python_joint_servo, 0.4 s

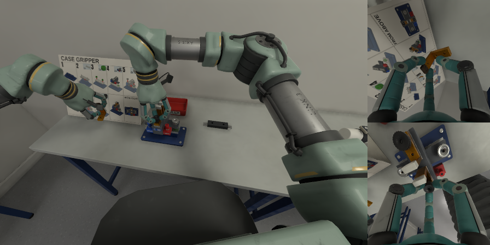R joints 104 7 -89 88 -114 113 29, 473 37 161, 0 0 -100, -97 -26 0, 20, tips 0 -18 146, 16 8 146, -15 10 146. L joints 95 55 -86 110 -136 91 -155, 583 278 148, 52 -5 -85, -85 8 -53, 24, tips 0 26 147, 16 -7 148, -16 -7 148. Torso joints 319. Base. Camera 106 -10 505, 68 -10 -72, -15 -99 0
right.servo_j([1.806, 0.128, -1.560, 1.539, -1.994, 1.980, 0.505])
right.gripper.move(0.020)
right.move_thumb(0.000, -0.018, 0.146)
right.move_index(0.016, 0.008, 0.146)
right.move_middle(-0.015, 0.010, 0.146)
left.servo_j([1.658, 0.959, -1.499, 1.920, -2.376, 1.586, -2.708])
left.gripper.move(0.024)
left.move_thumb(0.000, 0.026, 0.147)
left.move_index(0.016, -0.007, 0.148)
left.move_middle(-0.016, -0.007, 0.148)
torso.move(0.319)
base.move(0.000, 0.000, 0.000)

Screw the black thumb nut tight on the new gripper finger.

right.servo_j([1.811, 0.127, -1.561, 1.535, -1.990, 1.981, 0.384])
right.gripper.move(0.019)
right.move_thumb(0.000, -0.019, 0.146)
right.move_index(0.017, 0.008, 0.146)
right.move_middle(-0.015, 0.011, 0.146)
left.servo_j([1.662, 0.959, -1.499, 1.919, -2.374, 1.589, -2.711])
left.gripper.move(0.010)
left.move_index(0.008, -0.006, 0.145)
left.move_middle(-0.008, -0.006, 0.145)
torso.move(0.318)
